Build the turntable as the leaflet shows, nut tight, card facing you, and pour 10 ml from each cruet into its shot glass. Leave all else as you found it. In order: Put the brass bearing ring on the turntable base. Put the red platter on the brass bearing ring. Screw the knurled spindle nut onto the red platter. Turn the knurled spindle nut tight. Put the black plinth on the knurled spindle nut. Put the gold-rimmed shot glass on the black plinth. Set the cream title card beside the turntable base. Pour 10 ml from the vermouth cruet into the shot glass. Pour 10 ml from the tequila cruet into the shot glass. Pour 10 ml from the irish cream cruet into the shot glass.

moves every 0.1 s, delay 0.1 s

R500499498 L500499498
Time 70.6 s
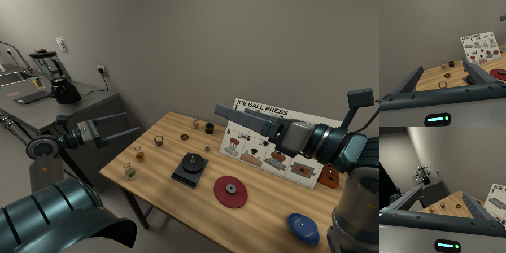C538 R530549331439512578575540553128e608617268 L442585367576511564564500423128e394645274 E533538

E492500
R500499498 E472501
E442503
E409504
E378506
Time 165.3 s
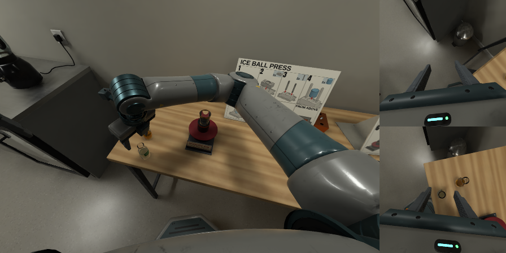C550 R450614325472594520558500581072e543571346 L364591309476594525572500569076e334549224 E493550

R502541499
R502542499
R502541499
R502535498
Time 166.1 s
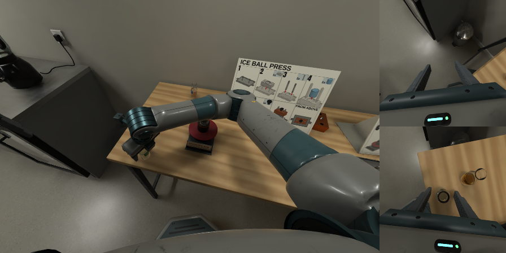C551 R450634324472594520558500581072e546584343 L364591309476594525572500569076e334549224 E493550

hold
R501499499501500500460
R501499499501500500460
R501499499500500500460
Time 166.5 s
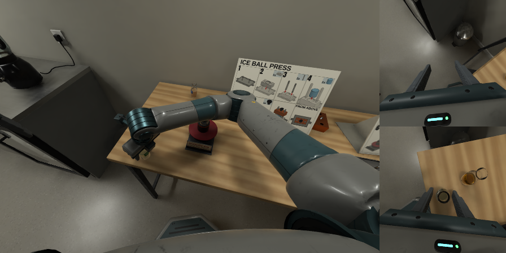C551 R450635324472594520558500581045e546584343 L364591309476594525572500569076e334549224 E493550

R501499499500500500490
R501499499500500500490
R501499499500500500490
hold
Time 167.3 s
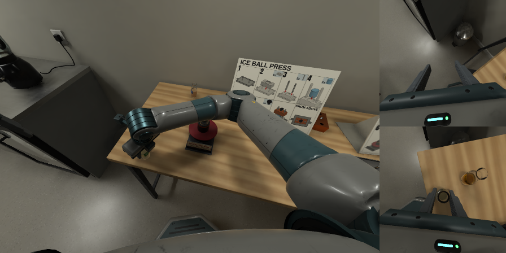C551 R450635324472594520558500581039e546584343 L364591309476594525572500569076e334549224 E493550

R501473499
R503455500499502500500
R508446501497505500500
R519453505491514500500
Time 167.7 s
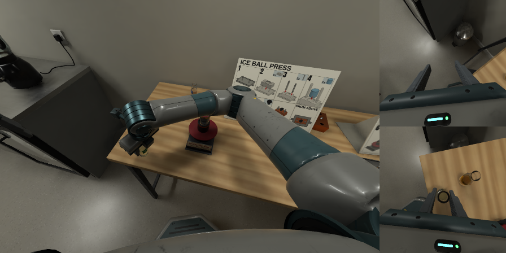C551 R450626324472594520559500581039e545581344 L364591309476594525572500569076e334549224 E493550

R529468509486523500500
R537482512482530499500e532491506
R540488513480532499500e538487506
R540489512480533499500e541488505
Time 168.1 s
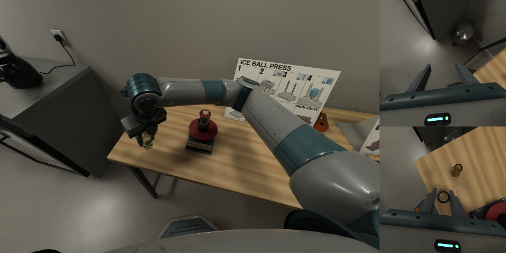C551 R461615328477597510580513559039e553574347 L364591309476594525572500569076e334549224 E493550

R539489511480533499500
R539489511480533499500
R539490512480533499500
R539489512479533499500
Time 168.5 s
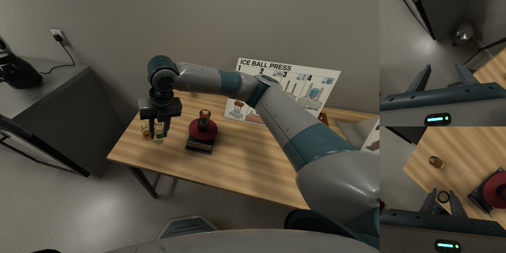C551 R471612331479598497594521527039e563573347 L364591309476594525572500569076e334549224 E493550

R539489512479533499500
R538489512480533499500
R538489512480533499500
R537488512480533499500
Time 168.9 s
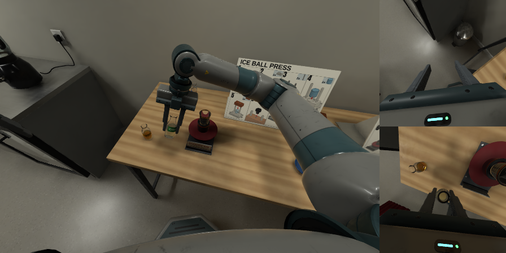C551 R483609335476596483596522485039e577575345 L363591309476594525572500569076e334549224 E493550

R537488513480533499500
R537488513479533499500
R536489513479532500500
R532490512477529504500
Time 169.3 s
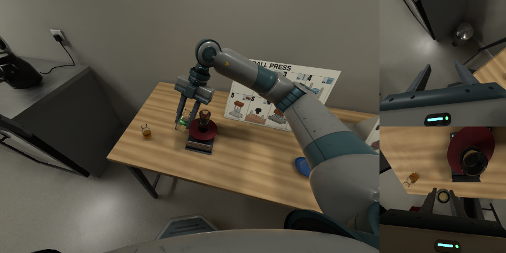C551 R496605340467590471581511443039e595577340 L363591309476594525572500569076e334549224 E493550

R527494509475525508500
R519498506475518513500
R511501503477511517500
R505503500481505517500
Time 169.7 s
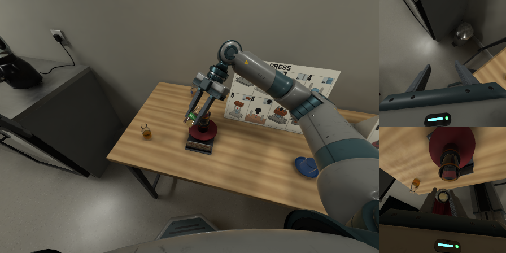C551 R503604343451577459566502425039e605581335 L363591309476594525572500569076e334549224 E493550

R501503499486502515500
R501502499492500510500
hold
R501499499499500502500
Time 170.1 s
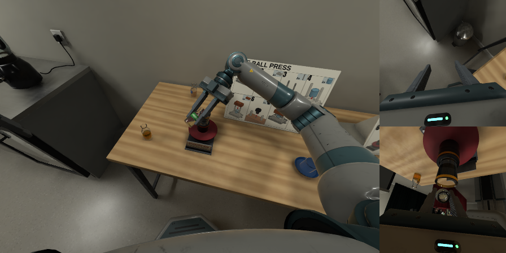C551 R503605343439561450564500423039e609591329 L363591309476594525572500569076e334549224 E493550

hold
hold
hold
hold
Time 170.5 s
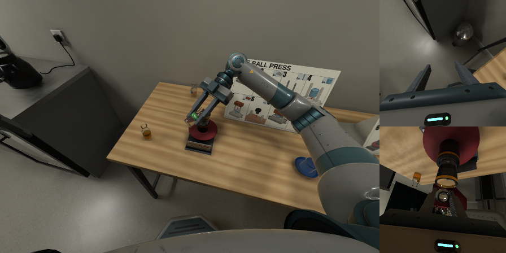C551 R503605343439561450563500423039e610591329 L363591309476594525572500569076e334549224 E493550

hold
hold
hold
hold
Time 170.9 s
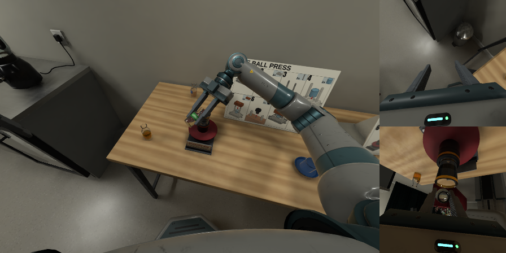C551 R503605343439561450563500423039e610591329 L363591309476594525572500569076e334549224 E493550

R501499498499500502500
R500498498497500503500
R500497498496500505500
R500496499496500505500
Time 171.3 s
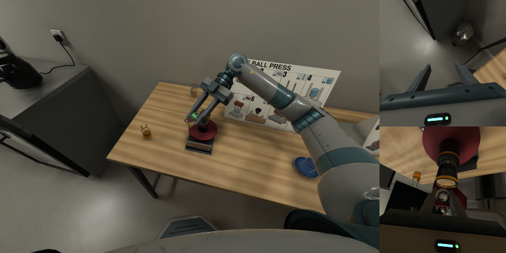C551 R503605343437558449563500423039e610592328 L363591309476594525572500569076e334549224 E493550

R501496499496500505500
R501496499497500505500
R501496498497500505500
R501495498497500505500
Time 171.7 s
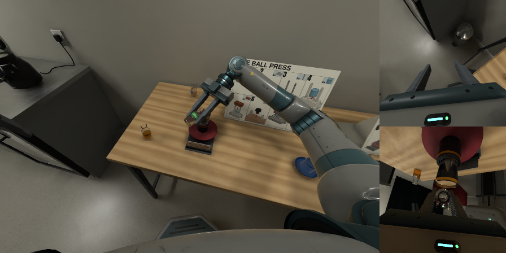C551 R503604343434553446563500423039e610594327 L363591309476594525572500569076e334549224 E493550

R501496499496500505500
R501496499496500504500
R501497499497500503500
hold
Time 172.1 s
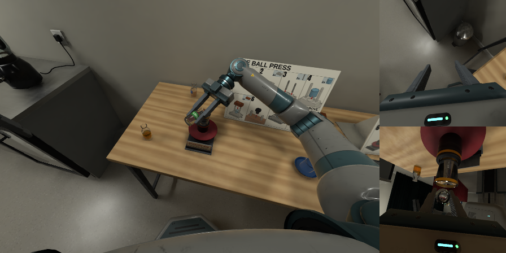C551 R503603343432547444563500423039e610596326 L363591309476594525572500569076e334549224 E493550

hold
hold
hold
hold
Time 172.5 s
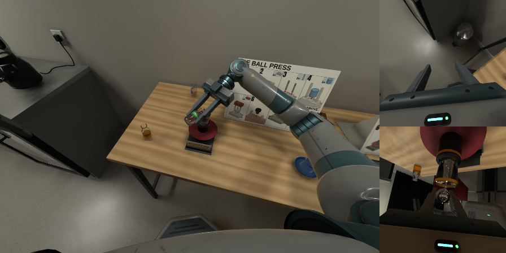C551 R503603343432547444563500423039e610596326 L363591309476594525572500569076e334549224 E493550

hold
hold
hold
hold
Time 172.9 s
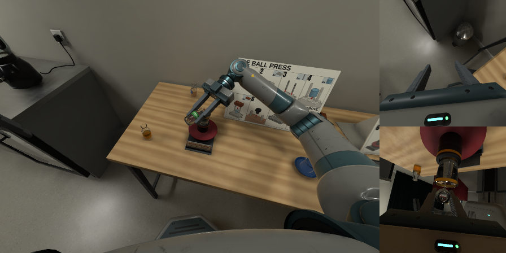C551 R503603343432547444563500423039e610596326 L363591309476594525572500569076e334549224 E493550

hold
hold
hold
hold
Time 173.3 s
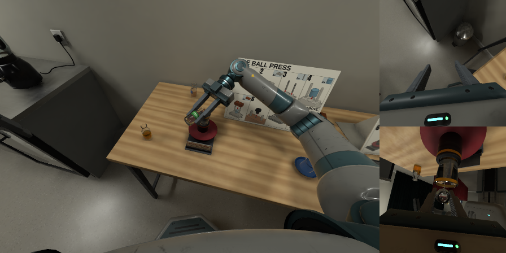C551 R503603343432547444563500423039e610596326 L363591309476594525572500569076e334549224 E493550

hold
hold
hold
hold
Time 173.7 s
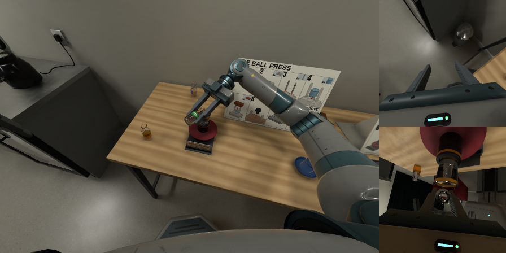C551 R503603343432547444563500423039e610596326 L363591309476594525572500569076e334549224 E493550

R501500499502500498500
R501501499503500496500
R501503499505500495500
R501504500505500494500
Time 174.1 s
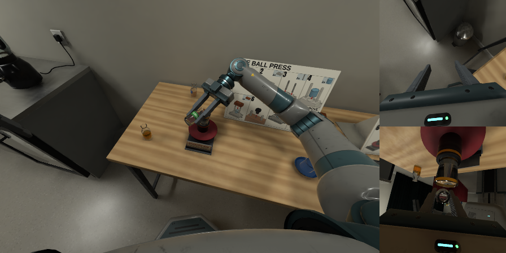C551 R503603343433551445563500423039e610594327 L363591309476594525572500569076e334549224 E493550

hold
R502501500502500497500
hold
hold
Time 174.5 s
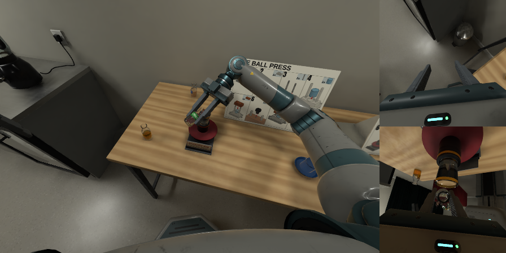C551 R503604343435555447563500423039e610593327 L363591309476594525572500569076e334549224 E493550

hold
hold
hold
hold
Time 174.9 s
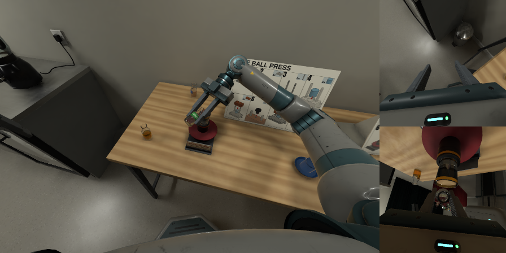C551 R503604343436555447563500423039e610593327 L363591309476594525572500569076e334549224 E493550

hold
hold
hold
R501499499504500496500
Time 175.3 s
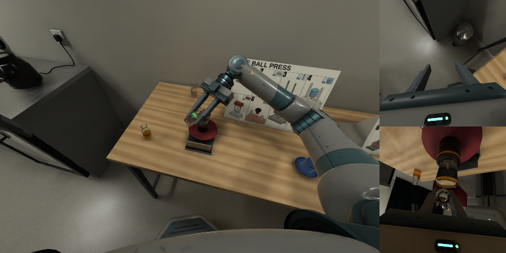C551 R503604343435555447563500423039e610593327 L363591309476594525572500569076e334549224 E493550

R501498499508500491500
R502497499515499484500
R501497499520497479500
R495499497525492479500
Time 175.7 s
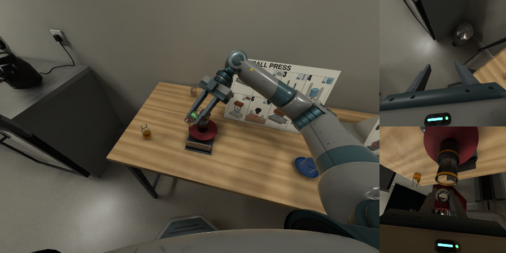C551 R503604343445570454564501423039e608586331 L363591309476594525572500569076e334549224 E493550

R487502495527486482500
R477507491527478489500
R471511487525471494500
R467513485523467498500
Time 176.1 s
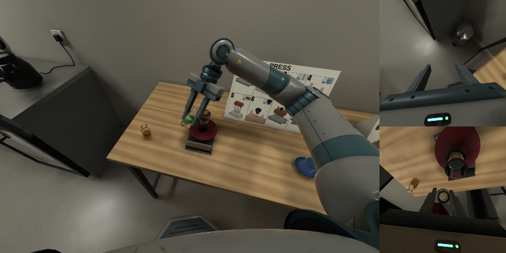C551 R497606341466589469579510440039e597577339 L363591309476594525572500569076e334549224 E493550

R465514485522466500500
R464514485522466501500
R463514485521466502500
R463514484521465502500
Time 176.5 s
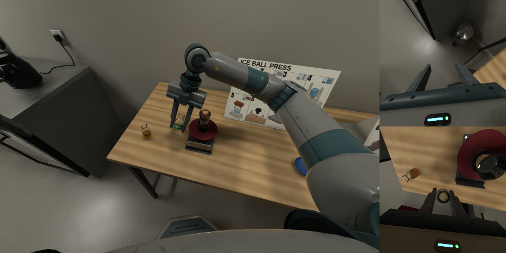C551 R487610337475594479594519473039e585576343 L363591309476594525572500569076e334549224 E493550

R463514485521465501500
R462513485521465501500
R462513486521466501500
R461512486521466502500
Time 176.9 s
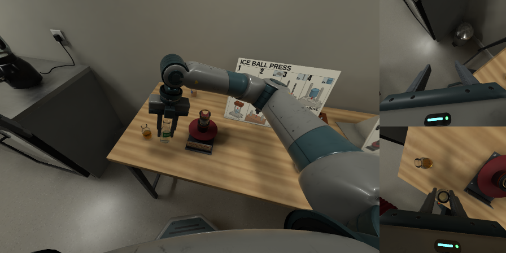C551 R473616332480598495595521521039e567575346 L363591309476594525572500569076e334549224 E493550

R461513486522466502500
R461512485522465502500
R461512485521465501500
R462514486520467501500
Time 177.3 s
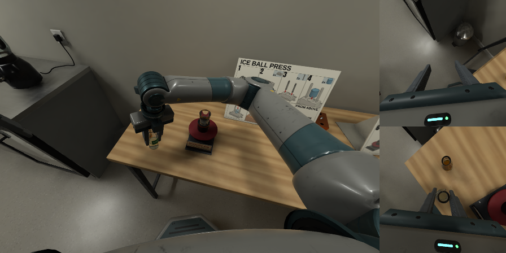C551 R460620327478597510579512560039e554574347 L363591309476594525572500569076e334549224 E493550

R465518487518470501500
R475526490513478501500
R487531493508487501500
R496530497
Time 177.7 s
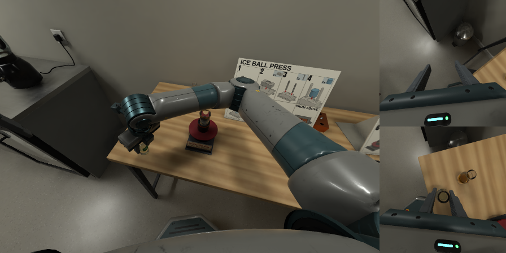C550 R451628324473594519559500581039e546575346 L364591309476594525572500569076e334549224 E493550

R500524498
R501515499
hold
hold
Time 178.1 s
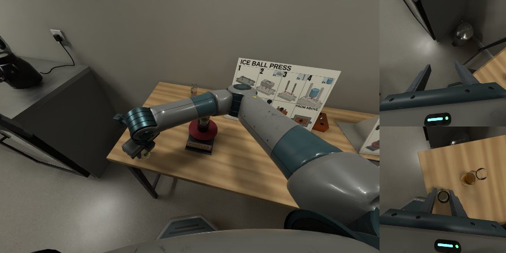C551 R450634324472594520558500582039e546579345 L364591309476594525572500569076e334549224 E493550

hold
hold
R501500499500500500529
hold
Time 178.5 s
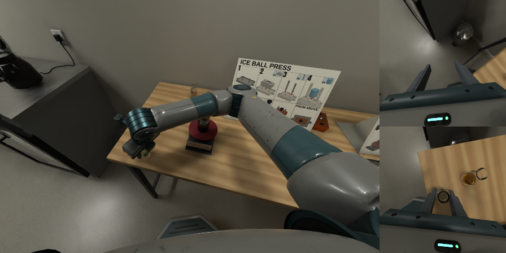C551 R450635324472594520558500582050e546580345 L364591309476594525572500569076e334549224 E493550

hold
hold
hold
hold
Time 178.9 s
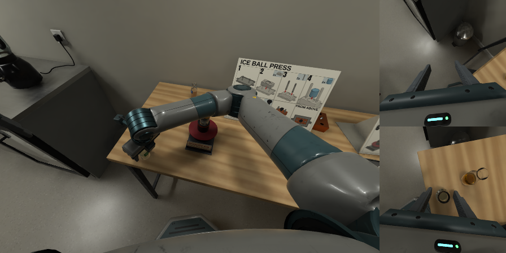C551 R450635324472594520558500582068e546580344 L364591309476594525572500569076e334549224 E493550

R501489499
R501477499
R501462500
R501451500
